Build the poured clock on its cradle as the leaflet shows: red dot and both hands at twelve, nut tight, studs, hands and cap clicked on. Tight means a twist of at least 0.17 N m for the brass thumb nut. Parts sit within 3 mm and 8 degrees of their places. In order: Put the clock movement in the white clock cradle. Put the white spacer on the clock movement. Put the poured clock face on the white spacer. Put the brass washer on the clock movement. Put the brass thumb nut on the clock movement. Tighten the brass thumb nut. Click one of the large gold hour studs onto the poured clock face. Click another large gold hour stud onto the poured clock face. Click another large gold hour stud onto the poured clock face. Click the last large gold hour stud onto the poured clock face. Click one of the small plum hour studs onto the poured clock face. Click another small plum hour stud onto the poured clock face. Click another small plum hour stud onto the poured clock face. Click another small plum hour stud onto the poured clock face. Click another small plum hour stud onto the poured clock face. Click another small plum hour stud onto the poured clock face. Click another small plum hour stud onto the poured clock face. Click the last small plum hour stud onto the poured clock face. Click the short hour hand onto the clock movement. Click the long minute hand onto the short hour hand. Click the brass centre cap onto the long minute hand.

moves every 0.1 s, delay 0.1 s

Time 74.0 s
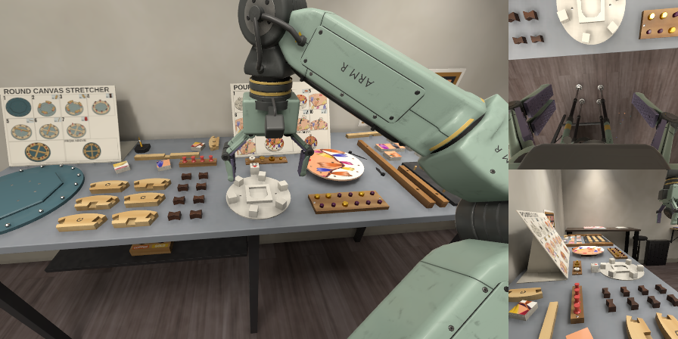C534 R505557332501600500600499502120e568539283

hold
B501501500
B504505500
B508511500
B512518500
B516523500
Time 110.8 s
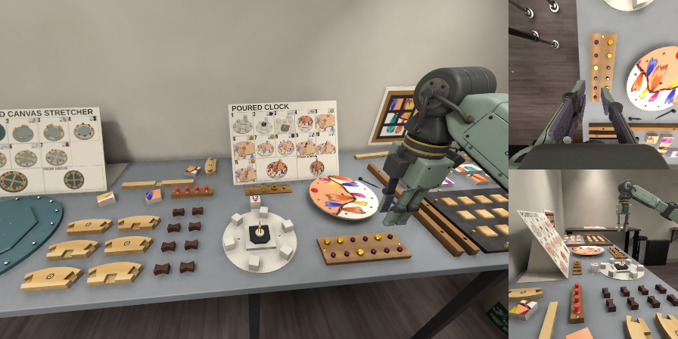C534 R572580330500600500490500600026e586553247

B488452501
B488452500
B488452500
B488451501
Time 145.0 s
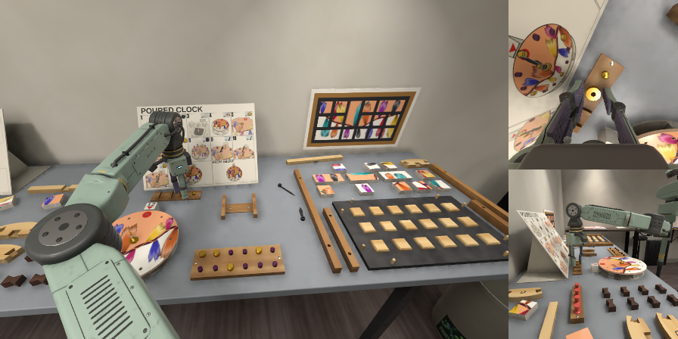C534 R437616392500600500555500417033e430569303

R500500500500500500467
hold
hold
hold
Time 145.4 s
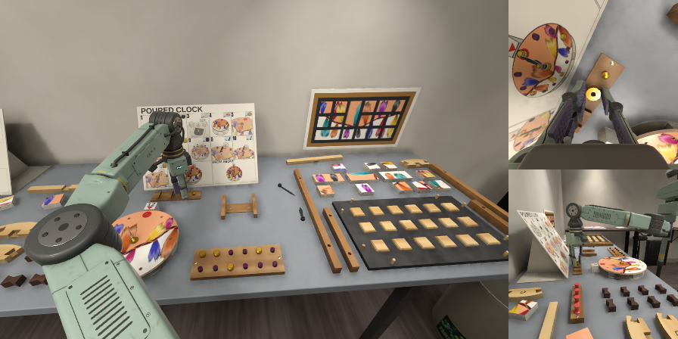C534 R437616392500600500556500417023e430570303

hold
hold
hold
hold
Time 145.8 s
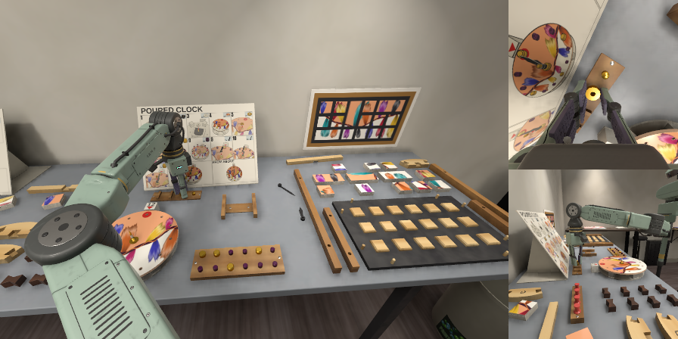C534 R437616392500600500556500417022e430570303

hold
hold
R500487500
R500472500e505484502
R500457500e508477502
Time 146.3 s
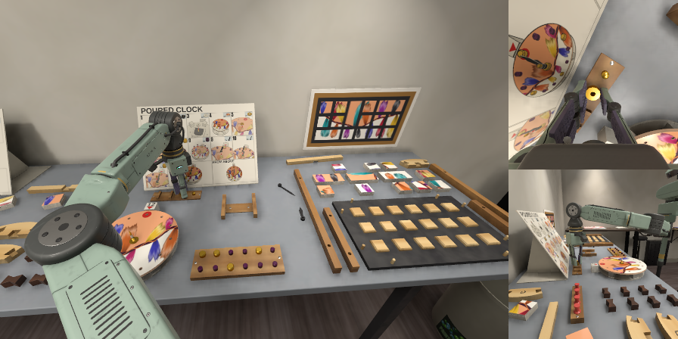C534 R437613392500600500555500417022e431567303

R499453497500498500500e508475501
R497461490500493500500e501480494
R495475481500487500500e492486486
R492489475500483500500
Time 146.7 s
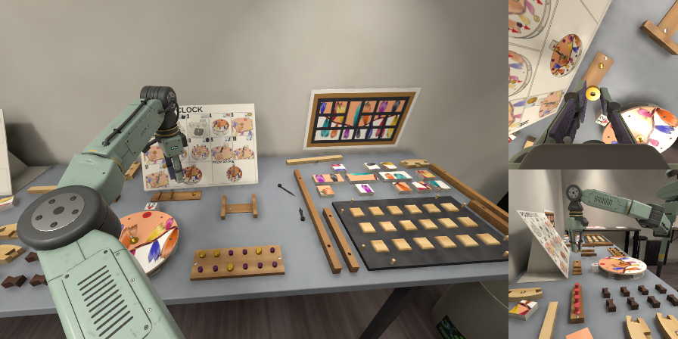C534 R436596389499600500561501420022e431559301

R492496473500481499500
R492500474499482499500
R492501474499482499500
R492500474499481500500e486498474
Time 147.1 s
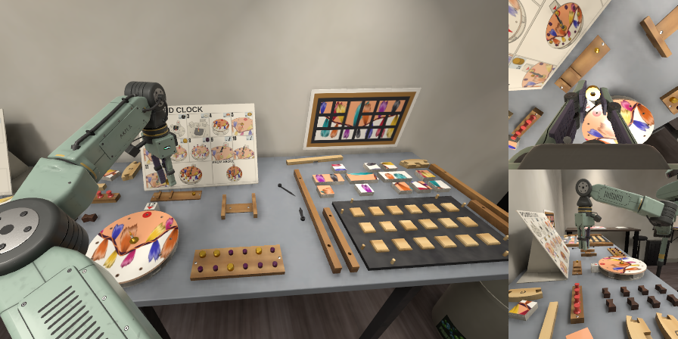C534 R433594378500600500579501439022e424558291

R492500473500481500500e487495474
R492500473500481500500
R492500473499482499500
R492500473499481499500
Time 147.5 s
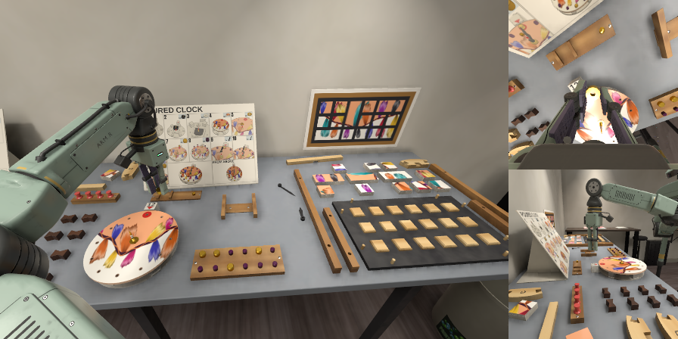C534 R429594367499600501593501463022e418557279

R492500473499482500500
R492500473500482500500e492496474
R492499473500481500500
R492499473500481499500
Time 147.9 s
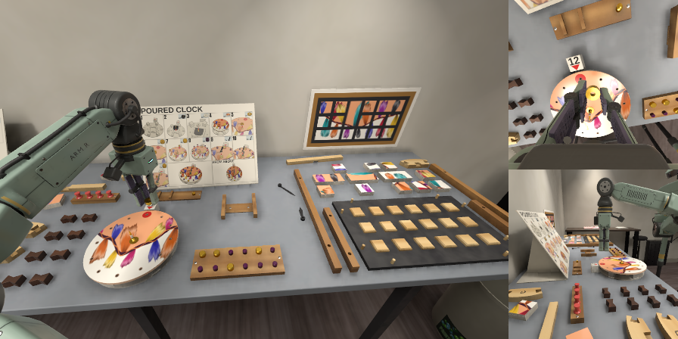C534 R426594356499600500599501488022e415556268

R492500473500481499500
R492500474499482500500
R493500475499482500500e498494475
R493502476499484500500
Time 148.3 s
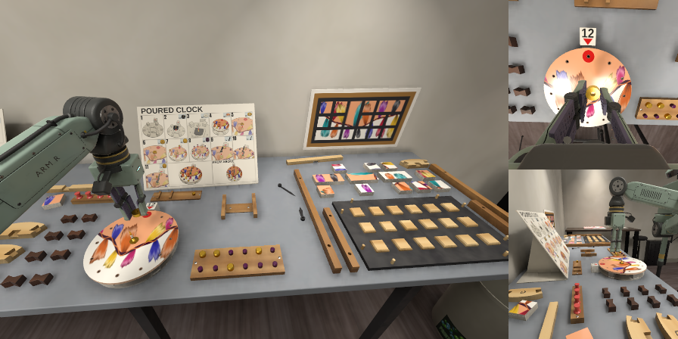C534 R423594345500600500599500515022e413556257

R494503480500483500500
R496503488500472500500
R499501496500462500500e503490494
R500503500500471500500
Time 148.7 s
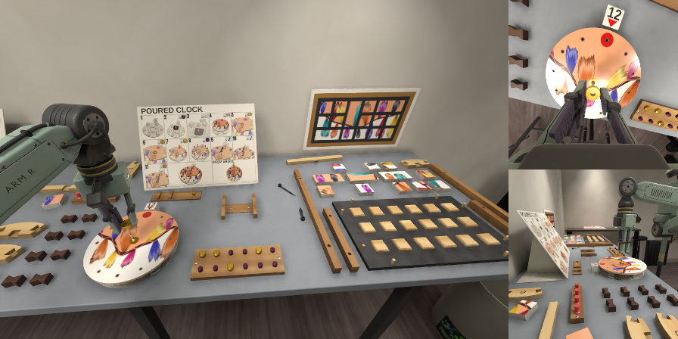C534 R421596338500600500588500548022e413554250

R500505500
R499506500
hold
R500501500
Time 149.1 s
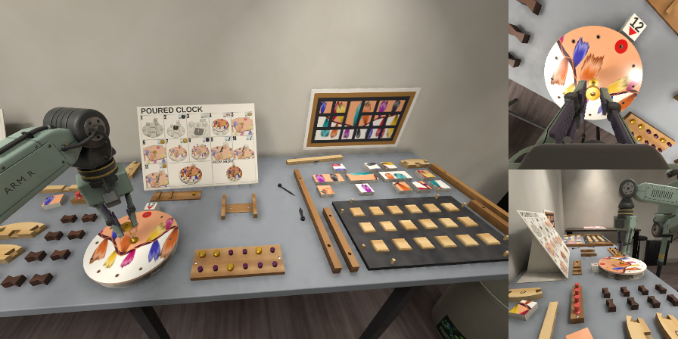C534 R421597338500600500578500563022e413554250

hold
hold
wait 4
R501503500
R502508500
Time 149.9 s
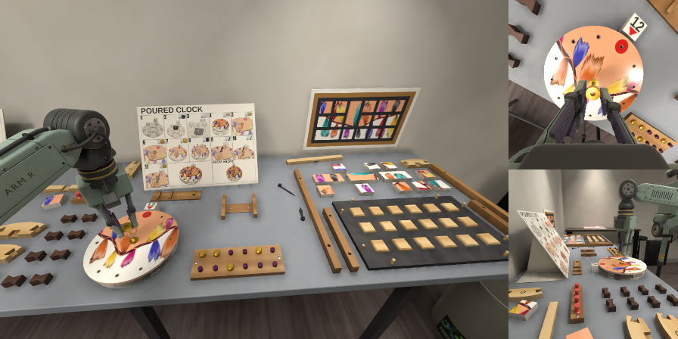C534 R421598338499600500578500562022e412554250

R501513500
R500515500
R500516499
R500515499e498506498
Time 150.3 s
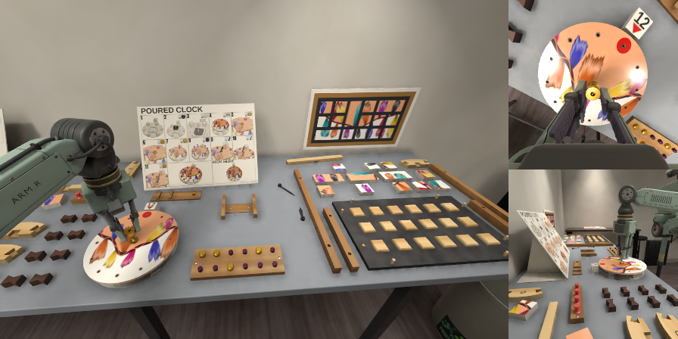C534 R421604338500600500578500562022e411557249

R500511500e499502499
R500508500
R500505500
hold
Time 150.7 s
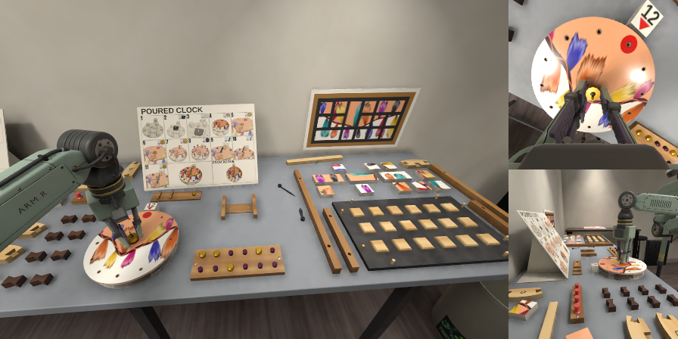C534 R421608338500600500578500563022e411558249

hold
R500501500500521500500
R500501500500542500500e498510502
R500501500500552500500
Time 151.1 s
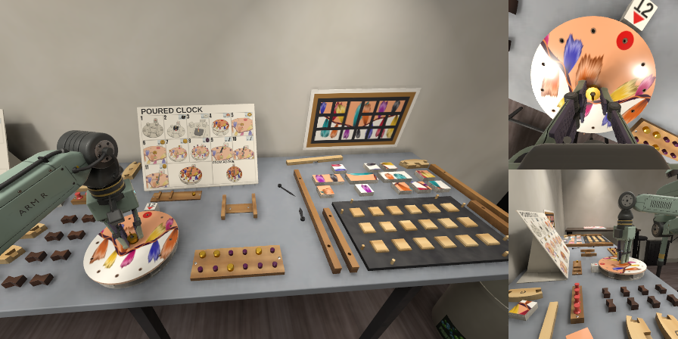C534 R421608338500600500588500547022e411559249

R500501500500554500500e498510503
R500501500500554500500
R500500500500554500500e500499500
R500500500500553500500e501494499
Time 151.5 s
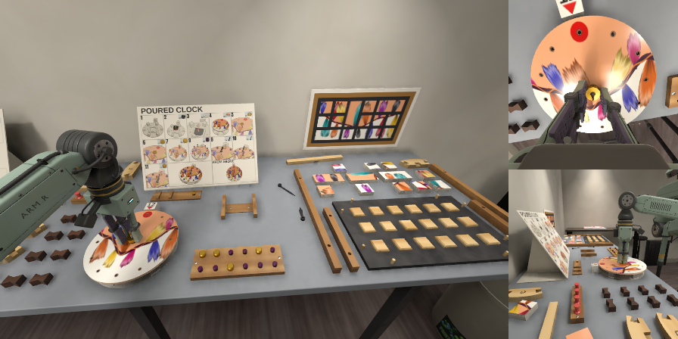C534 R421607338500600500593500464022e410563250

R500500500500552500500
R500500500500553500500e499507503
R500500500499554500500e501496500
R500500500500552500500e501495499
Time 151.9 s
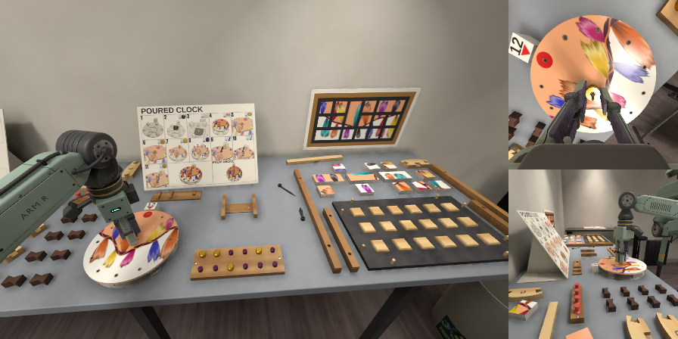C534 R421607338500600500542500409022e410563250

R500501500500553500500e500501502
R500500501500553500500
R500500501500553500500e501496502
R500500501500553500500e501493499
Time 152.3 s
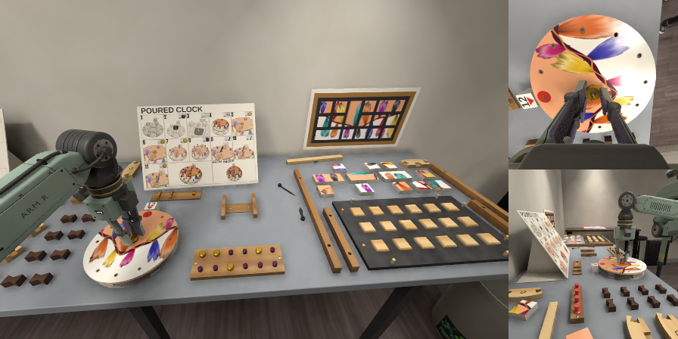C534 R421607338500600500468500405022e410564250

R500500500500552500500
R500500501500554500500e498510502
R500500501500553500500
R500500501500554500500e499508503
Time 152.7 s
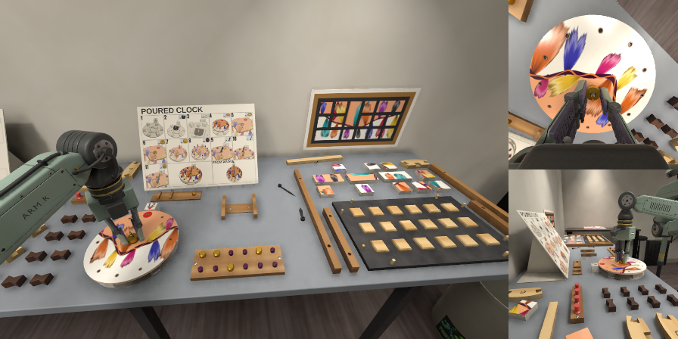C534 R421608338500600500412500453022e409566251

R500500501500549500500
R500500500500533500500
hold
hold
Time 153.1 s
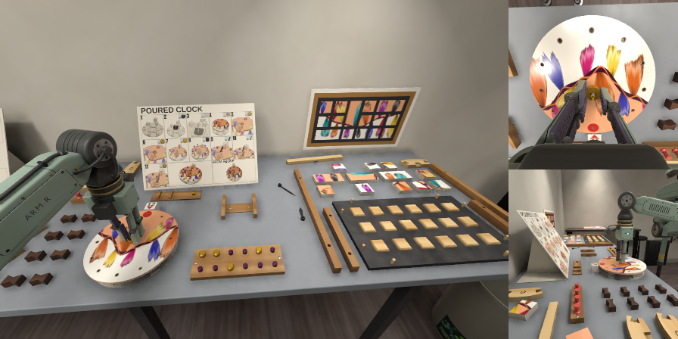C534 R421607338500600500400500498022e409568251

hold
R500500500500500500510
R500500500500500500508
hold
hold
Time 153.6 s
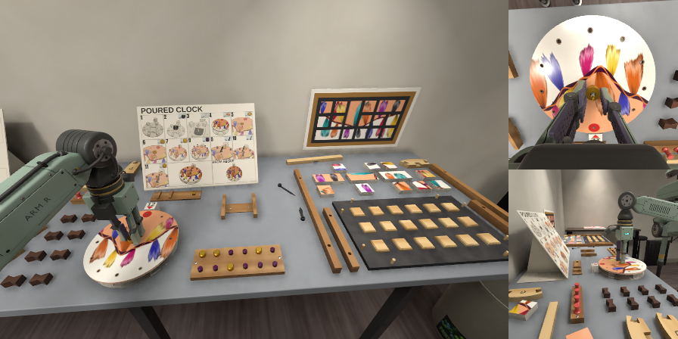C534 R421607338500600500400500498029e409569251

hold
hold
R500500500500488500500e501494500
R500500500500466500500
